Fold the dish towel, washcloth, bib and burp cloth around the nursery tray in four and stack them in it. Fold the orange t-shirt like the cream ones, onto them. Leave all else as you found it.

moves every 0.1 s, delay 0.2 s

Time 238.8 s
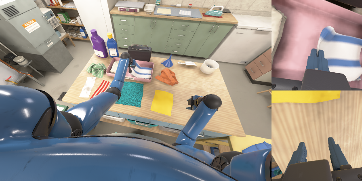C558 R599662314507594533519466592048e562654241 L493669420529586542596476484003e462627317

L488512503497501490500
L489511502497501490500
L491510502497501491500
L492510502497501492500
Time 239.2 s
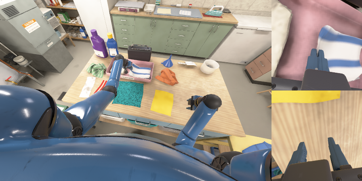C558 R599662314507594533519466592048e562654241 L488675421542582538591461484003e456626319

L494508502497501492500
L495506501497501493500
L496504501498501495500
L497502500499500497500
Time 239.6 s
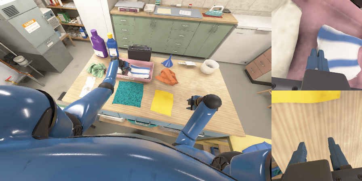C558 R599662314507594533519466592048e562654240 L485679422553578533585450484003e452621323

hold
hold
hold
hold
L502499499500500500511
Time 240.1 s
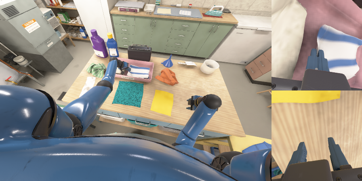C558 R599662314507594533519466592048e562654241 L484680422555577533584447485003e451620324

L504498499500500500524
L506496499
L506496499500500500525
L503497499
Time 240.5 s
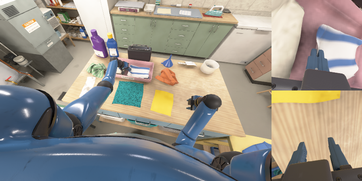C558 R599662314507594533519466592048e562654240 L486679422555577533584447485008e452621324

L501499499
hold
L499499500
L497495500
